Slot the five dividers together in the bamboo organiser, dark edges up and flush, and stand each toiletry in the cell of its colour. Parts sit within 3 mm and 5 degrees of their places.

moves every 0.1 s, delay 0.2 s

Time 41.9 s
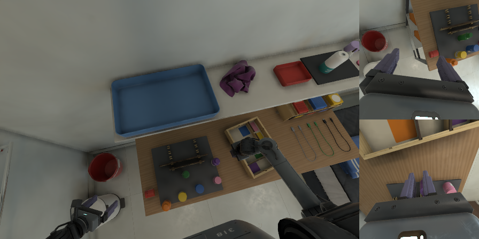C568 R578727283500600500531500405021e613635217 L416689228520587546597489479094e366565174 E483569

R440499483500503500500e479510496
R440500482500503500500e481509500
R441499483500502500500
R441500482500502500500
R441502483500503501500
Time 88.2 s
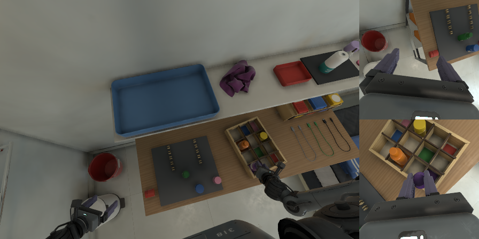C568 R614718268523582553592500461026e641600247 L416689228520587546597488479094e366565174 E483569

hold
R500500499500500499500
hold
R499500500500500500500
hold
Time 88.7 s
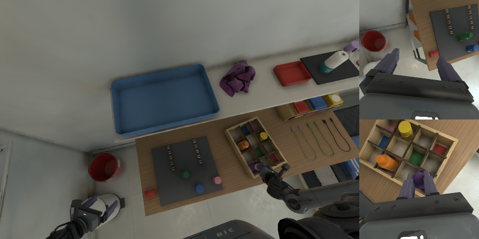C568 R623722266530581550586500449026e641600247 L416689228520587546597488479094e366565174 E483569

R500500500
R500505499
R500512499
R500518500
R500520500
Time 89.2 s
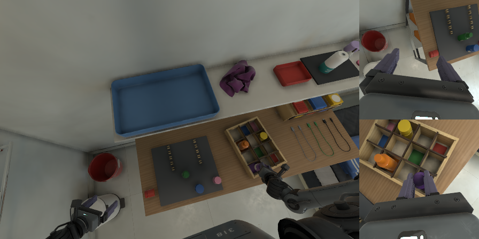C568 R622723266530581550586500449026e641600247 L416689228520587546597488479094e366565174 E483569

R500520500
R500517500
R500512500
R500507500
R500504500
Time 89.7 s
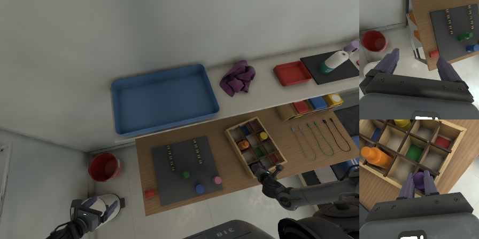C568 R622734266530581550586500449026e637608246 L416689228520587546597489479094e366565174 E483569

R500502500500500500510
hold
hold
hold
hold
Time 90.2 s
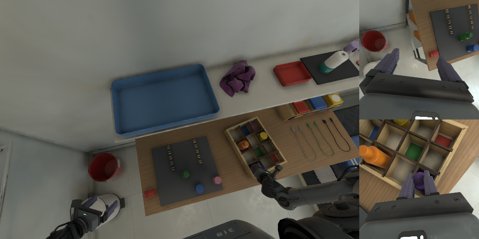C568 R623735266529581550586500449026e636610245 L416689228520587546597488479094e366565174 E483569

hold
R500500500
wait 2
R499487499500499500500
R494476498500497500500
R481476494500487500500
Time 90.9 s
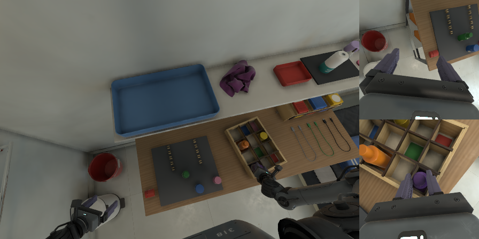C568 R622735266530581550586500449036e636610245 L416689228520587546597488479094e366565174 E483569

R462483488500477500531
R448489482500469500500
R439492480501463500500
R436494478502461500500e490514500
R436495476501460500500e490512504
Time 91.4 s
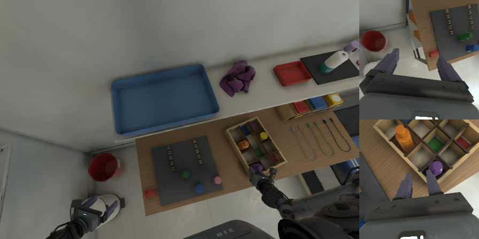C568 R604725260508582557599500486036e638608245 L416689228520587546597488479094e366565174 E483569

R437496476501460501500
R437497475501461501500
R436499474500461501500
R436500474500460501500
R439500473500461500500e486507521
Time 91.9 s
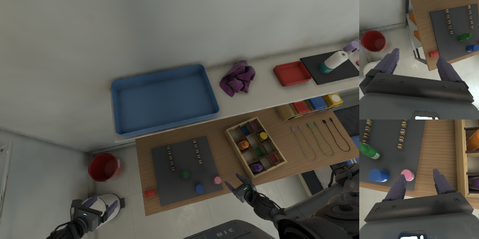C568 R568722247466580549582500557067e633614247 L416689228520587546597488479094e366566174 E483569

R443501473500463501500
R454503479500470501500
R469504485499479500500
R484503492499489500500
hold
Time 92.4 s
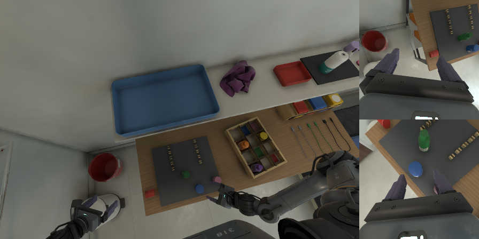C568 R539723235442580519531499595067e625619256 L416689228520587546597489479094e366566174 E483569

R501501499500499500500
hold
hold
R493512502
R487525504500501500500
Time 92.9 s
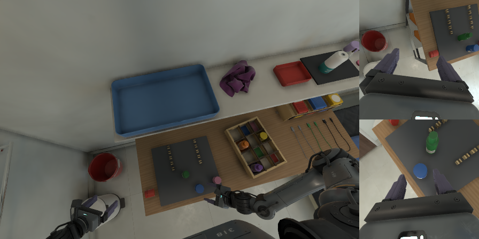C568 R536724233441580515524500597067e623620258 L416689228520587546597488479094e366566174 E483569

R483530504
R485530504
R486527505
R488522503
R493513501
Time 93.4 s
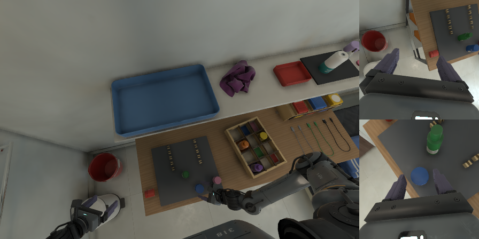C568 R530736235441579516525500597067e614628257 L416689228520587546597489479094e366566174 E483569

hold
hold
R500499500499500500478
R500500500
hold
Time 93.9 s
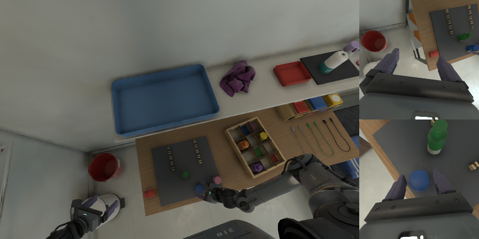C568 R527742236441580515525500597067e610632255 L416689228520587546597488479094e366566174 E483569

hold
hold
hold
hold
hold
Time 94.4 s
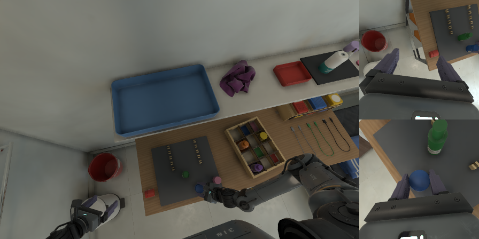C568 R527742236441580515525501597049e610631256 L416689228520587546597488479094e366566174 E483569

R501487501500501500494
R503473503500502500500e513487509
R511463513501506499500
R519458524501511500500
R530466534500517501500
R537478543500522501500
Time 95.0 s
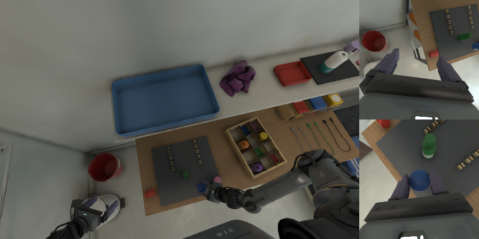C568 R530730240443580519532500595048e616626258 L416689228520587546597488479094e366566174 E483569

R540485547500524500500
R542488548500525500500
R543490547501525500500
R543491547501525500500e513480502
R543492547500525500500
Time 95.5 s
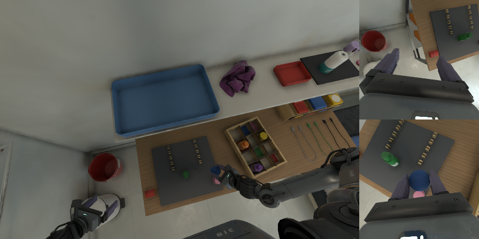C568 R549719261454580539565500576048e630611258 L416689228520587546597488479094e366566174 E483569

R543492547500524500500
R544494546500524500500
R544495546500525500500
R544496546500525499500
R544497546500525499500
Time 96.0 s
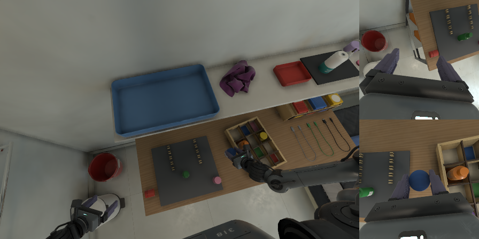C568 R576715289479580556594501534048e637600258 L416689228520587546597488479094e366566174 E483569

R544498546501525500500
R544499545500525500500
R544500544500525500500
R544502543500524500500
R538514537500522500500e489510512
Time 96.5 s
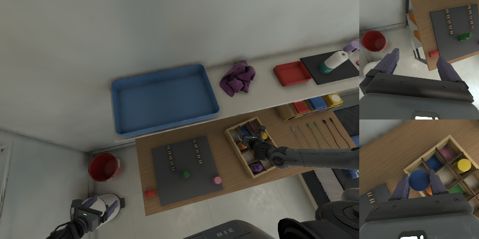C568 R601714314508580560599500486048e639594260 L416689228520587546597488479094e366566174 E483569

R530526530500518500500
R517532518500511500500
R508530506500505500500
R502518500
R499506500
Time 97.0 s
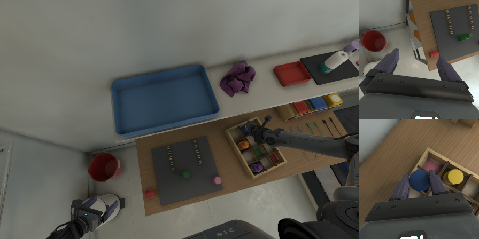C568 R618726330527580554590500456048e632602266 L416689228520587546597489479094e366566174 E483569

hold
hold
R500505499
R501511500
R500517500
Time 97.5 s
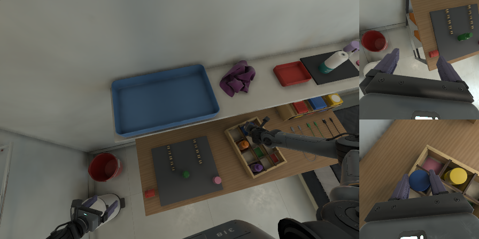C568 R618729330527580554589500455048e630606266 L416689228520587546597488479094e366566174 E483569

R499521499499500500500
R500520499
R500517500
R500512500
R500507500
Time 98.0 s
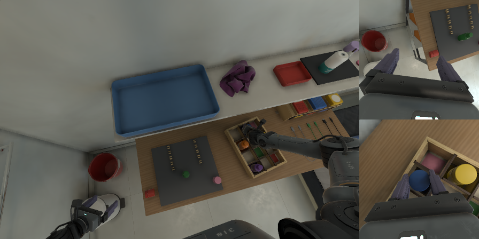C568 R618738330527580554589500455048e624613267 L416689228520587546597489479094e366566174 E483569

R500504500
R500502500500500500510
R500501500
hold
hold
